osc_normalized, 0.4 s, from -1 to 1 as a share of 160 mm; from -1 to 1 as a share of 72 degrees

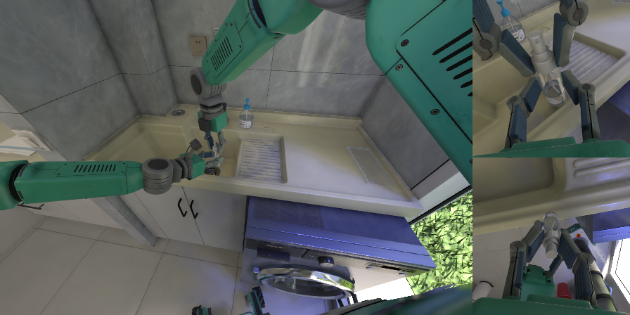R 562 -57 1071, -1 0 -100, -73 -69 1, 23. L 558 -53 1030, 55 -76 -34, -81 -58 0, 31. Base. Camera 126 -19 1421, 71 -18 -68, -25 -97 0

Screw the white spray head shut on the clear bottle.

[0.000, -0.002, -0.005, -0.005, -0.005, -0.615, 1.00, 0.000, 0.000, 0.000, 0.000, 0.000, 0.000, 1.00, 0.000, 0.000, 0.000]
